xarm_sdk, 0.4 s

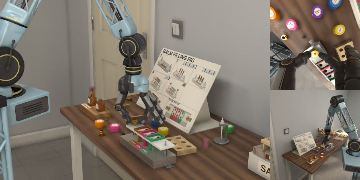R 398 -328 896, 1 -2 -100, 50 -87 2, 22, tips 0 -24 176, 30 102 173, 0 22 177, -30 102 174. Base. Camera -731 -1223 1452, 75 59 -30, 62 -79 0
arm.set_servo_cartesian([398.3, -327.7, 895.7, 178.8, 0.0, 29.7])
arm.set_gripper_position(123)
arm.move_thumb(0.0, -23.8, 175.5)
arm.move_index(30.3, 102.4, 173.3)
arm.move_middle(0.0, 21.5, 177.5)
arm.move_ring(-30.3, 102.2, 173.9)
base.move(0.0, 0.0, 0.0)

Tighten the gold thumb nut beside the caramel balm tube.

arm.set_servo_cartesian([398.9, -326.9, 895.6, 178.9, 0.0, 30.0])
arm.set_gripper_position(148)
arm.move_thumb(0.0, -25.9, 175.7)
arm.move_index(30.3, 102.0, 173.6)
arm.move_middle(0.0, 24.4, 177.9)
arm.move_ring(-30.3, 102.8, 174.1)
